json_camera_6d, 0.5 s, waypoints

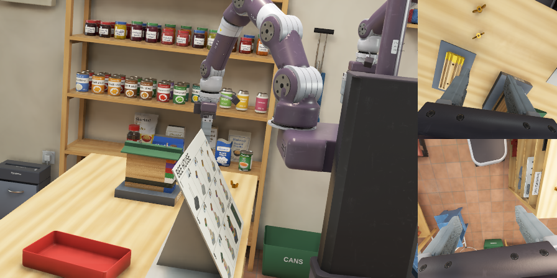R 476 -119 1770, -10 97 23, -99 -10 -2, 94. L -13 -6 1839, -11 96 25, 4 25 -97, 60. Base. Camera 611, 10 -97 -24
{"right": {"position": [0.476, -0.119, 1.770], "rotation": [-0.008, 0.234, -0.972, -0.995, -0.101, -0.016], "gripper": 0.094}, "left": {"position": [-0.013, -0.006, 1.839], "rotation": [0.993, 0.096, 0.068, 0.042, 0.252, -0.967], "gripper": 0.060}, "base": [0.000, 0.000, 0.000]}

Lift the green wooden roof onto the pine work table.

{"right": {"position": [0.476, -0.119, 1.770], "rotation": [-0.008, 0.236, -0.972, -0.995, -0.102, -0.016], "gripper": 0.094}, "left": {"position": [-0.101, -0.029, 1.762], "rotation": [0.979, 0.147, -0.142, -0.172, 0.214, -0.962], "gripper": 0.060}, "base": [0.000, 0.000, 0.000]}
